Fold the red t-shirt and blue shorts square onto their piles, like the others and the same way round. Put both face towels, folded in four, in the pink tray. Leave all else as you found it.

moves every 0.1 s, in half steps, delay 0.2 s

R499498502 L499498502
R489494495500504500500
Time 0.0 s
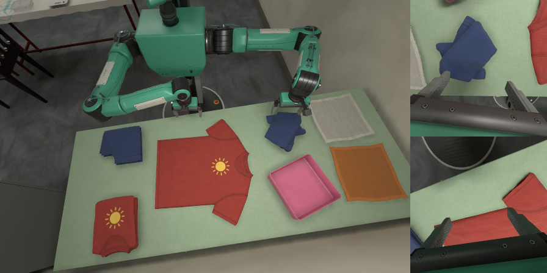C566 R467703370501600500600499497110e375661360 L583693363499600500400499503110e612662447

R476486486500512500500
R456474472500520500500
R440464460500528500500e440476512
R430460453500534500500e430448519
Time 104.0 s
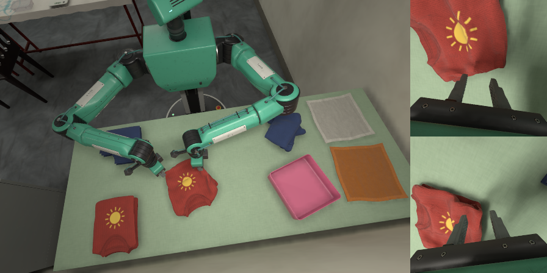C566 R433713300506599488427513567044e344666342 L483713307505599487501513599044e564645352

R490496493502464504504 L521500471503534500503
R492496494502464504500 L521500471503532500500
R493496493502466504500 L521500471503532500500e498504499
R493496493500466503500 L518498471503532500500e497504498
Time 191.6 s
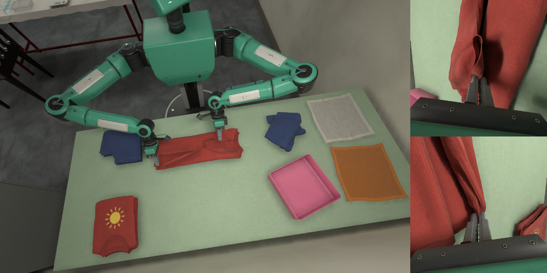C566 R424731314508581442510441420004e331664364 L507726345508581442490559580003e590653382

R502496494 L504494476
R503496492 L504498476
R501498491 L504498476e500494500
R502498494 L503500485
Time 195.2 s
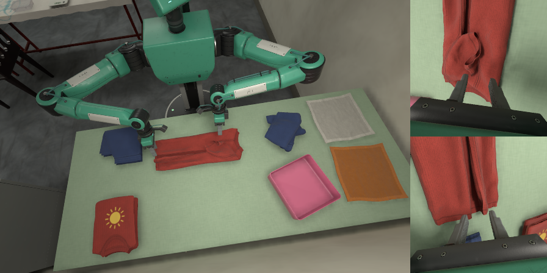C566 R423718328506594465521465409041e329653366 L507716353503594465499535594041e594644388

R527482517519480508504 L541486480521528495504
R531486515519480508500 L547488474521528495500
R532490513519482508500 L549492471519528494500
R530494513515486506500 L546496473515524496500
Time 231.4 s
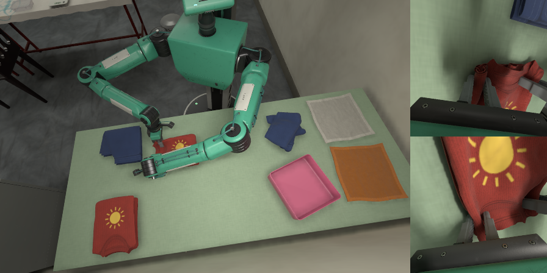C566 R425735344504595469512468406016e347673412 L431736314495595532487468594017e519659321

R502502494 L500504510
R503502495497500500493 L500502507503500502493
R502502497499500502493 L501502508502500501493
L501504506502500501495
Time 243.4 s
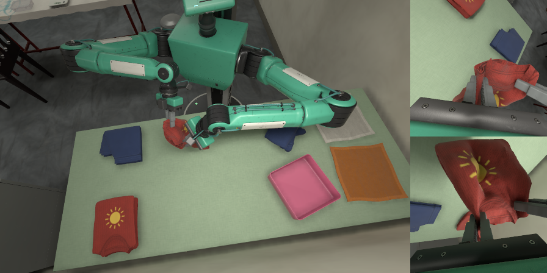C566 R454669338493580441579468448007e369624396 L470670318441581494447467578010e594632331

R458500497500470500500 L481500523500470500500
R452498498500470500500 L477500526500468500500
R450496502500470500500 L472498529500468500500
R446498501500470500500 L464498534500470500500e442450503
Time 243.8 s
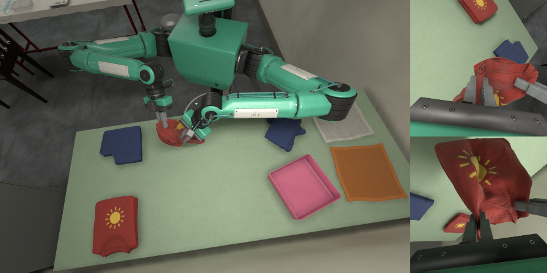C566 R446669337507580441589468467007e358631405 L467670322444581481431468565010e591624333

R446498501500470500500 L461500534500470500500e433448505
R453498504500476500500 L468500529500474500500
R465498505500482500500 L475498522500482500500
R483500503500490500500 L488498511502490501500
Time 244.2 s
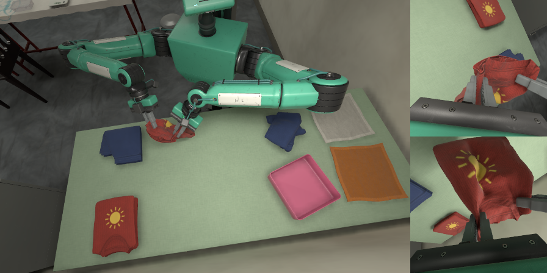C566 R434669337519580444594468486007e348639417 L459670329450581469419468549009e579614334

hold
L503498502
hold
hold
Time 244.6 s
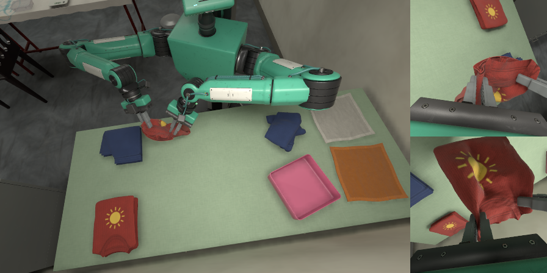C566 R430669338523580445594468492007e344643422 L457670330452581466416468544009e573610334

hold
hold
L500498503
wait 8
B502497502
B504490506
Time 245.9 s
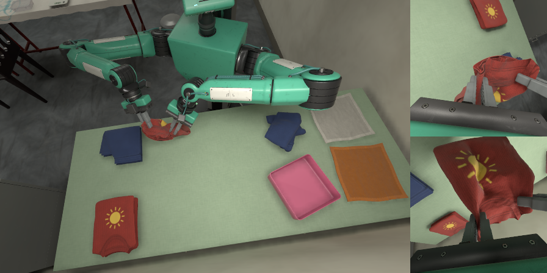C566 R431669338523580445594468492007e344643422 L456670331451581466416468544009e573610334

B507481510
B511473514
B514465518
R497498500 B517458522
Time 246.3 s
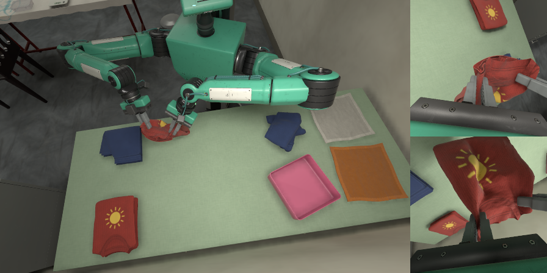C566 R429669336523580445595468493007e341643419 L455670330452581466415467542009e571610335

B519453525
B522448528
B524442530
B525439531
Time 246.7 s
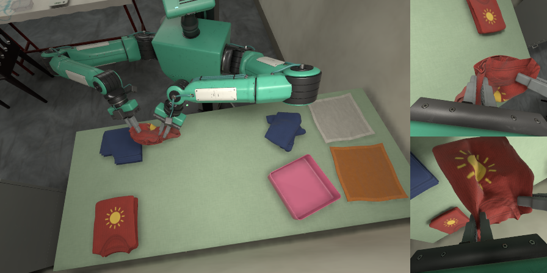C566 R418669332527580447595468499007e325643409 L444670327454581463413468537009e560610339

B527436533
B528434535
B529432536
B529431537
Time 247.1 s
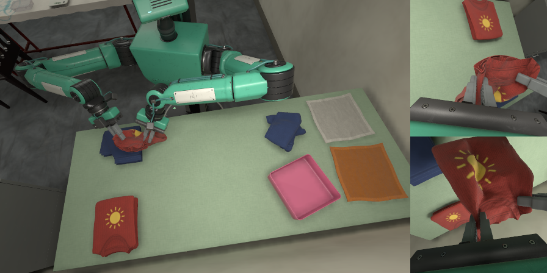C566 R402669323531580449594468508007e303643392 L429670321458581459410468529009e543610344

B528433536
B527435534
B526437533
B525440531
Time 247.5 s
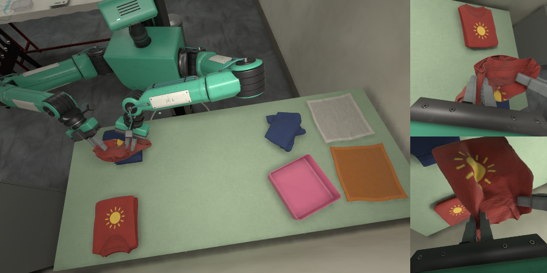C566 R385669312537580453593468518007e280643370 L412670313462581455407468519009e523610348

B523445529
B520451525
B518457523
B515464519
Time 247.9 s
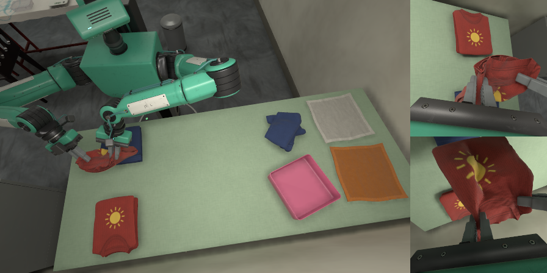C566 R371669301541580457591468526007e261643349 L398670304467581451406468511009e506610349

B512471515
B508478511
B506485508
hold
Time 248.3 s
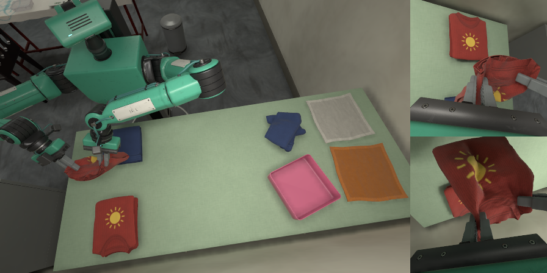C566 R363669293543580459589468531007e251643335 L390670297470581449405468505009e495610349

hold
hold
hold
hold
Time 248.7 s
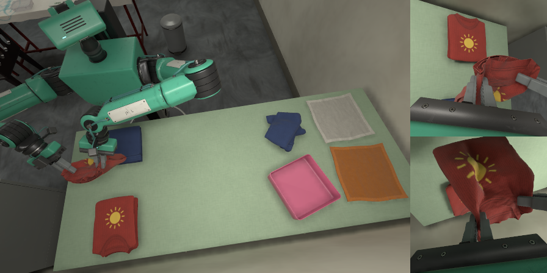C566 R361669291544580460589468533007e248643331 L388670296470581449405468504009e492610349

hold
hold
hold
R501498491 L502498490
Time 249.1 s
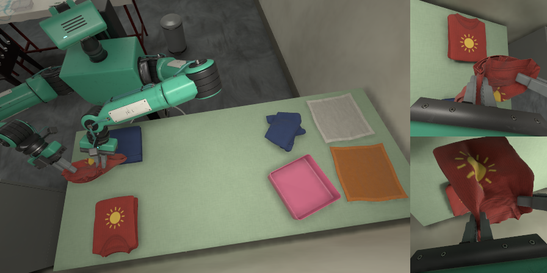C566 R362669291544580460589468532007e248643331 L388670296470581449405468504009e492610349

R502498477 L503498475
R503502458498500499500 L504502459498500499500
R504504449 L504504449497500500500
R505506445497500500500 L505504445497500500500e491514481
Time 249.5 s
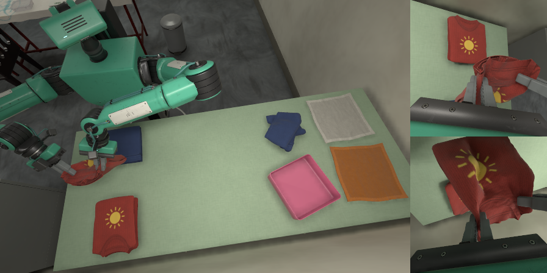C566 R362669288544580459589468533007e249643331 L388670292470581449405468504009e492611348

R505506445 L505504445e490512483
R502508448497500500500 L505506447497498500500
R504510449 L504510449496498499500
R506510450497500498500 L504510449
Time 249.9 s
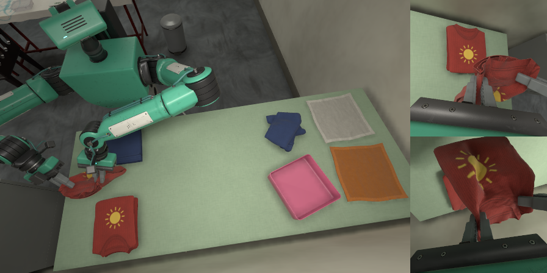C566 R363670276544580458589468533007e251645328 L389672281470580448405468505009e490614344

R504512452 L504512452
R505518455 L505516455
R504524456e518508485 L507524456e489520480
R504528459 L505530457e489520480
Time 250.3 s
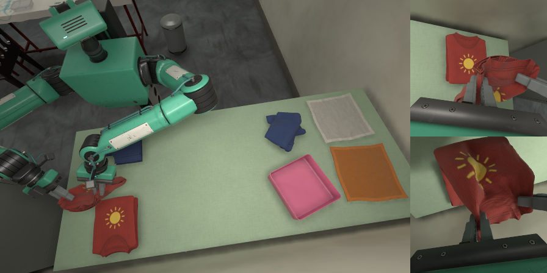C566 R363673265545579458589468533007e254648325 L390675270471579447405469505009e488617340

R504532459 L505534457e489526478
R506536460 L506536460e491528479
R507538459 L506538460e491530479
R506536460502500501500 L506536460502500501500e489530478
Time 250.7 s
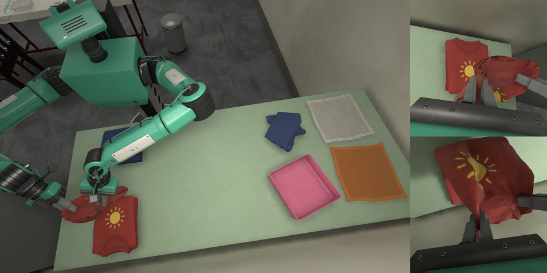C566 R364680256545579458589468533007e257650322 L391681260471579446405469505009e486622336

R506536463 L506534463503500502500e488530479
R506536463504500501500 L506534463503500502500
R506536463506500502500 L506536463504500501500
R508534461506500502500 L506536463507500500500
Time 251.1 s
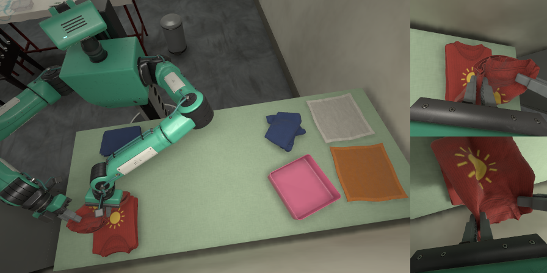C566 R365689247544580459589468533007e262654319 L393690252470580448405468505009e484627332

R508536464504500501500 L506536463506498502500
R507538466504500501500 L507538466506498502500
R507538466506500502500 L507538469508500503500
R507540469510500502500 L507540469510500502500e479538478
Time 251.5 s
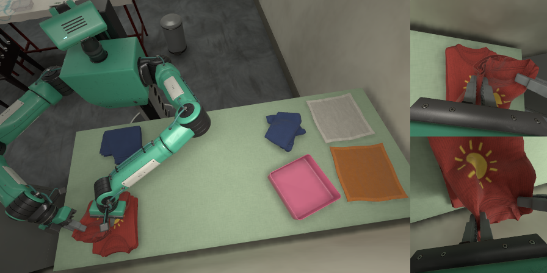C566 R367697238544582462589467531007e267658315 L394698243470582452406467503009e481634328

R507540469512500501500 L507542469512500501500e474538477
R506542470512500501500 L505542472513500502500e472538478
R505544472513500502500 L506544475513498502500e473546479
R507542476513500502500 L506544475513498502500e472546480
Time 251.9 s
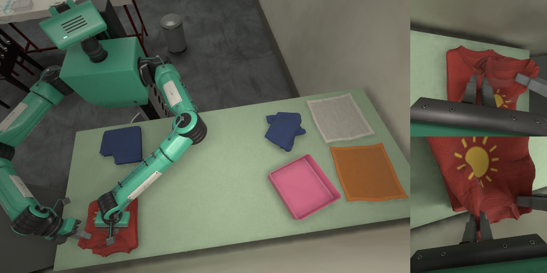C566 R368706231543585469589465529007e275662312 L396707236469585458406466501009e478642324

R506544475513500502500 L507544473513500502500
R506544475515500503500 L506544475515500503500
R506544477515500503500 L505544479515498503500
R504536483513500502500 L503536485513498502500
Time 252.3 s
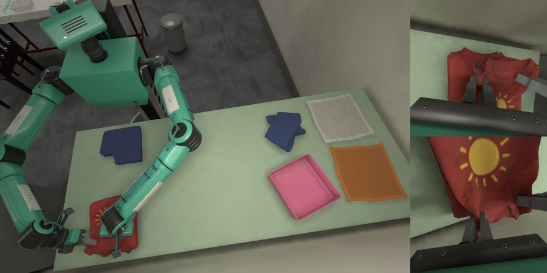C566 R370716225542588478590464525007e284667308 L397717230468589468406465497009e472650320

R501526491510500502500 L502526490509500501500
R501512498 L500512497504500501500
hold
hold
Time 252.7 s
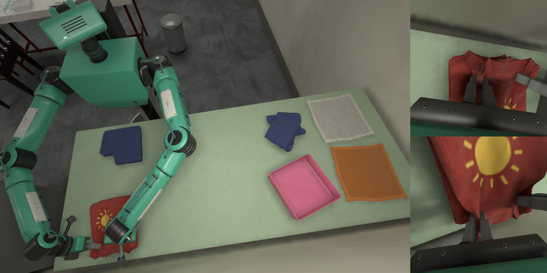C566 R370723222540591487590463522007e294670306 L397724227466591476407464494009e467658317

hold
hold
hold
R499500502
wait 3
R497500500500502500504 L503502502500500500510
R496500502500502500515 L504504501500500500513
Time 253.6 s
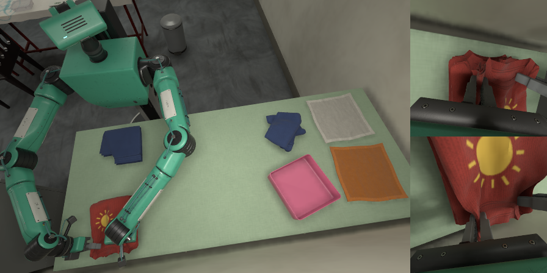C566 R370723222540591487590463522007e294671306 L397724227466591476407464494009e466659317

R496502502500500500500 L506504502
R496500502
hold
hold
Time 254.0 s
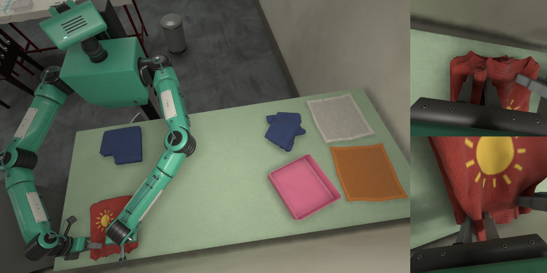C566 R370724222540591487591463521022e294671306 L398725227466591476407464494022e467659317

hold
R488484504500500500503 L513486506500500500503
R475470504500500500507 L526472511500500500507
R461450507 L537450516e531474512
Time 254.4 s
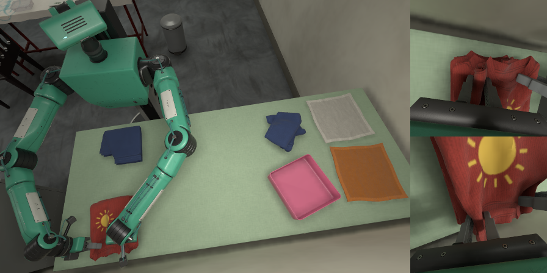C566 R369724222540591487591463521024e294671306 L398725227466591476407464494022e467659317

R454436509500500500504 L541434521500500500504e536460518
R455428512 L541424521
R461428514 L534428524501500498500
R466436518503500507500 L522436528505500493500
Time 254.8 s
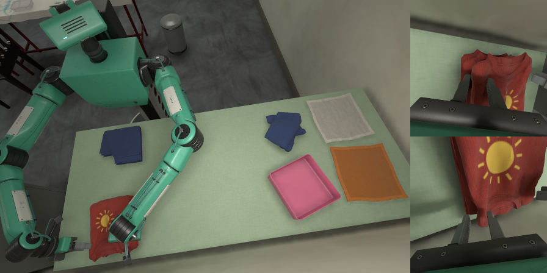C566 R361713222540591487591463521033e287667307 L406714230466591476407463494033e474653320

R468444524505502513503 L511446537508500489503
R471450534506502516500 L505448545510500485500
R472452544506502519500 L505450552511498484500e494456508
R474452555506502519500 L502452560511498484500e496452512
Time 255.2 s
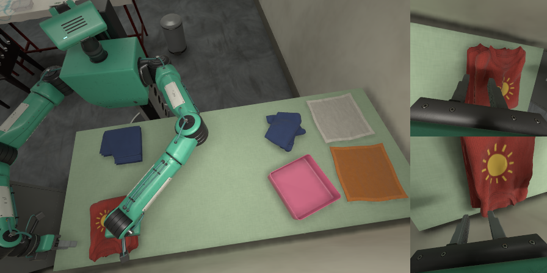C566 R354701226534593488593468519036e282660309 L410702236471593479405469492036e479645324

R476454562507502517504 L503454566510500485503e501456513
R478460570507502517500 L503458573510500485500e504460515
R481462579507502517500 L501462579510500485500e506464516
R483466591506502516500 L498464584510500485500e505464518
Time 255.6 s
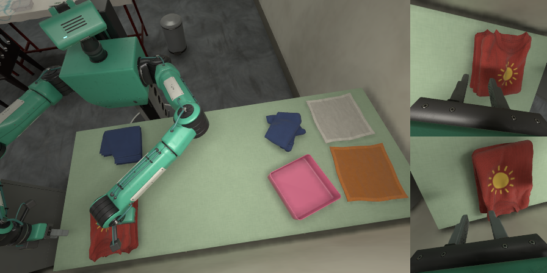C566 R348691238522597492596480517040e276652312 L411692249482597486403480489039e480635327

R486468597506502516503e471468521 L496466590512498486504e505462518
R489474607507502517500e472468522 L494470599513498485500e505462521
R492478609507502517500 L493476600510500485500e503466519
R495486594507502515500 L494486586509500487500
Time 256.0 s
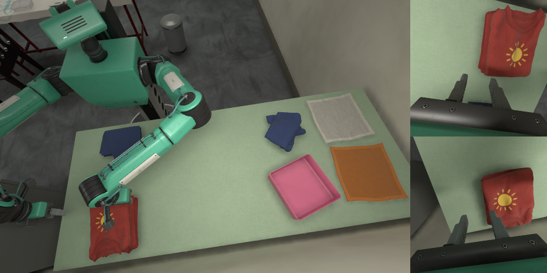C566 R345684257510599496598491515043e269645317 L410685267492599494401491487043e482626332

R497490571505502511500 L494490564509500491500
R501496540 L496496537
R501498516 L500498514501500498500
hold
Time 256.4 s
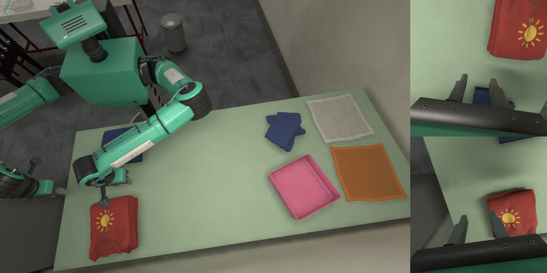C566 R344682274500600499599500513043e264640320 L408682283500600500401500487043e484620336

hold
hold
hold
R501496506500500500503 L516500509500500500503
R503496510497500500505 L535502517500500500504
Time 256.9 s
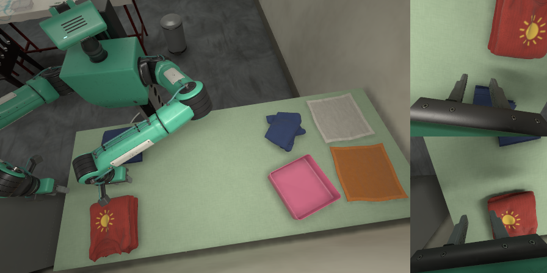C566 R344682275500600499599500513043e263640321 L408682283501600500401500487043e484620336

R506494516493502500500 L557502530500502500500e550506530
R508490520491502499500 L573504539e562506541
R507490522490502498500 L579504543500502500500e569512548
R505492521488502499504 L579504541500502500505e568516550
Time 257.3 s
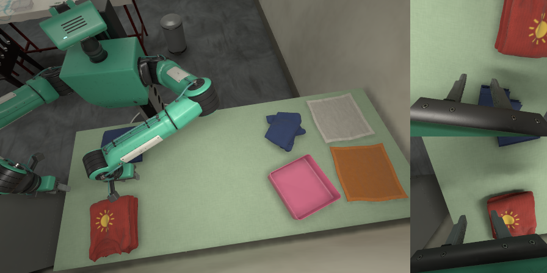C566 R344681277500600496599500512048e263640321 L417683287501600500401500487047e490620340

R505494521490502500500 L577506540500502500500e565520550
R505492521491502499503 L579506541e563522554
R504490522491502499500 L581506542500502500500e560524557
R504490522491502499500 L579504541500504500505e556524559
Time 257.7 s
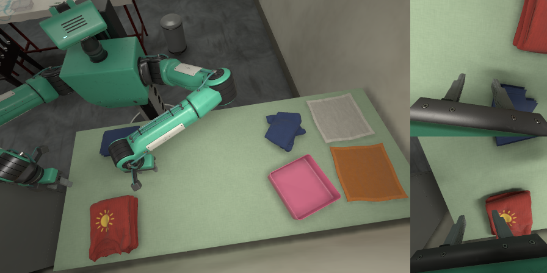C566 R346680281501599489599501511055e260638323 L433684296500600500401500489052e505623351

R505490521490502498500 L579504541
R505492521490502498504 L579506541501502498500
R505492521490502500500 L579504541501502498500
R505492521490502500500 L575504540501502498503
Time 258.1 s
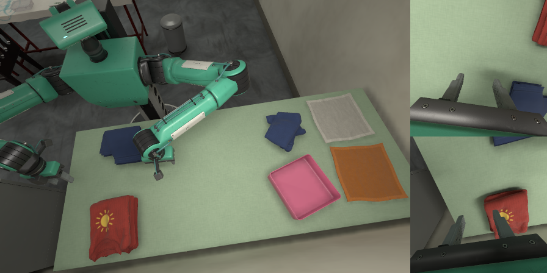C566 R347678285502598481600500510059e258637325 L450686304499600500400499491057e518628364

R503492517493502500500 L562502534
R501494513496502499500 L544502524e520514538
R500496507 L521500512500500500500e509508519
R498498503498500499500 Le502502504
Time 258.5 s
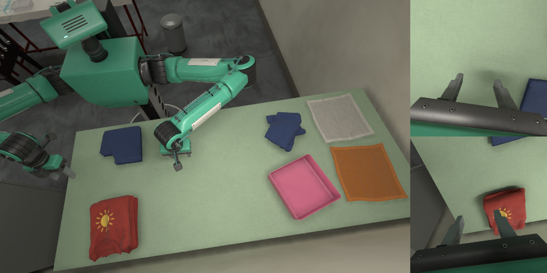C566 R348677288502597476600500508059e258636326 L465687312500600500400500492060e527636378

L499498502
hold
hold
hold
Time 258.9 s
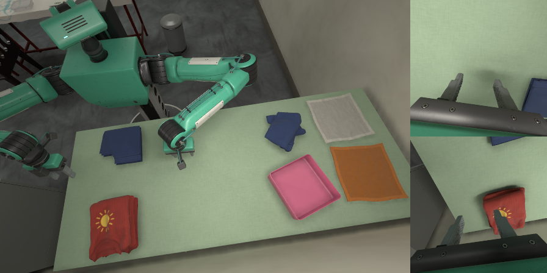C566 R348677289502597475600500508059e257636326 L466687312500600500400500492060e529637381

hold
L496498502
R498498503
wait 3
B500502500
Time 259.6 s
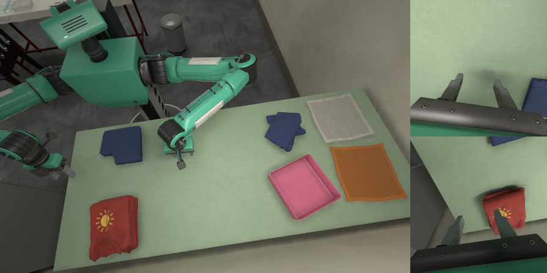C566 R348677289502597475600500508059e257636326 L466687312500600500400500492060e529637381

B499507501
B497516501
B495525501
B493533502
B491540503
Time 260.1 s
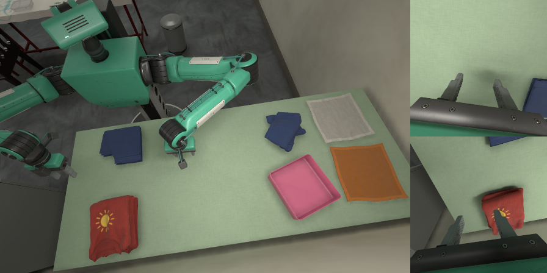C566 R350677289502597475600500508059e260636327 L468687313500600500400500492060e532637382

B490547503
B489553503
B488558504
B487564504
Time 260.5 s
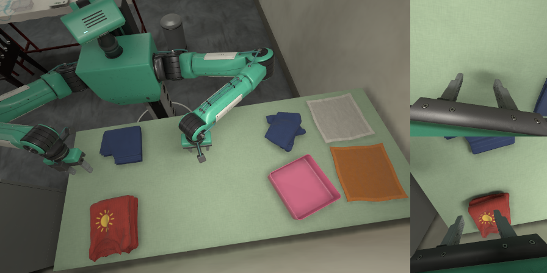C566 R370677295502597475600500509059e283635332 L488687320500600500400500491060e553637389

B487567504
B486571504
B485571505
B485571505
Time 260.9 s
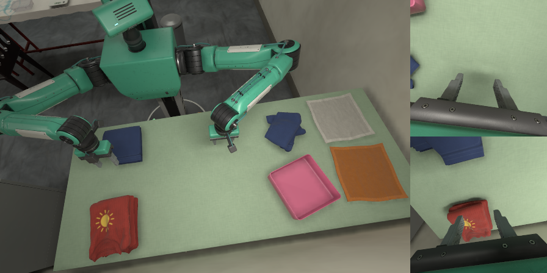C566 R395677301503597475600500510059e304635337 L512687327500600500401500490060e574637396

B485570505
B486569504
B486567504
B487563504
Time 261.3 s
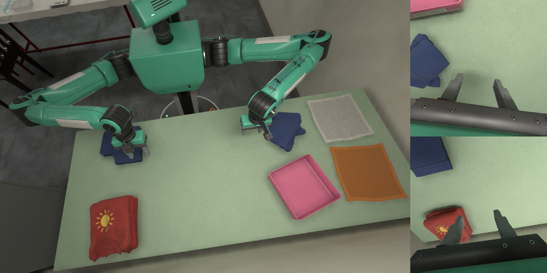C566 R426676310503597475599500511059e334635344 L544687338500600500401500489060e604637408

B488559504
B490553503
B491547503
B492540503
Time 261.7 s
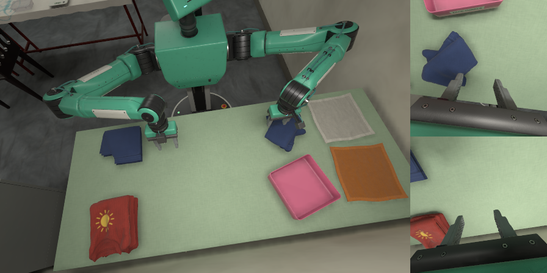C566 R454676318503597475599500512059e362635351 L571687347499600500401499487060e630637418

B493533502
B495525501
B497516501
B498507501
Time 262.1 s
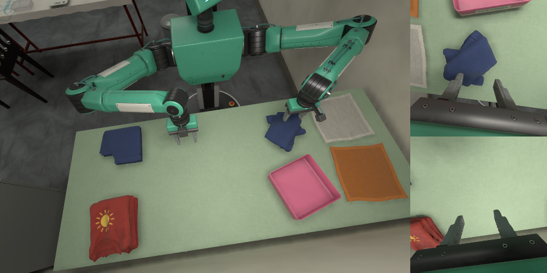C566 R472676324503597475599500513059e379636356 L589687353499600500401499487060e647637424

hold
hold
hold
hold
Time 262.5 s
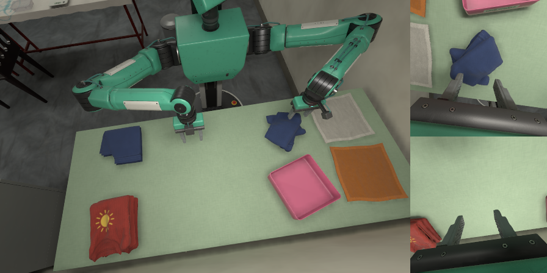C566 R476677325503597475599500513059e384636357 L593687355500600500401500486060e652637426

hold
hold
hold
B497499500
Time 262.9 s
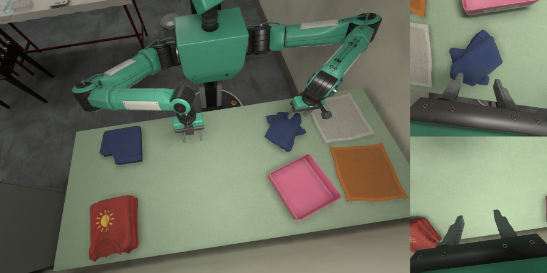C566 R476677325503597475599500513059e384635357 L593687355500600500401500486060e652637426

B488494501
B474487502
B464481503
B461480503
